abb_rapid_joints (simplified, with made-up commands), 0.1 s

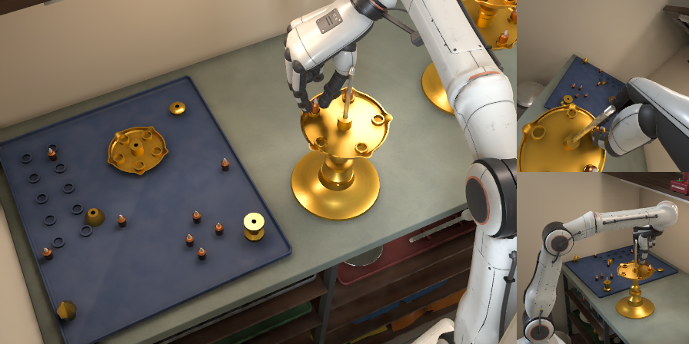R joints 24 11 78 2 115 -128, 557 -60 223, -2 7 -100, 37 93 6, 3, tips 21 48 176, 23 79 179, 9 65 89, -14 61 80, -31 60 72. Torso joints 283. Base. Camera -40 506 1182, 46 -34 -82, -60 -80 -1
MoveAbsJ [24.0,11.1,78.5,2.1,115.1,-128.2], v10, fine, tool0;
g_MoveTo 3.0;
Set_thumb [20.9,47.7,176.5];
Set_index [23.0,79.3,178.5];
Set_middle [9.3,64.6,89.4];
Set_ring [-14.2,60.6,79.7];
Set_little [-31.1,59.5,72.5];
Set_torso [282.8];
Set_base [0.0,0.0,0.0];

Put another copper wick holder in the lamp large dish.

MoveAbsJ [24.2,11.4,78.2,2.0,115.3,-128.4], v20, fine, tool0;
g_MoveTo 0.1;
Set_thumb [22.4,59.6,173.0];
Set_index [24.9,67.5,174.3];
Set_middle [9.3,64.5,89.1];
Set_ring [-14.4,61.0,79.4];
Set_little [-30.3,59.0,72.9];
Set_base [-0.1,0.1,0.0];
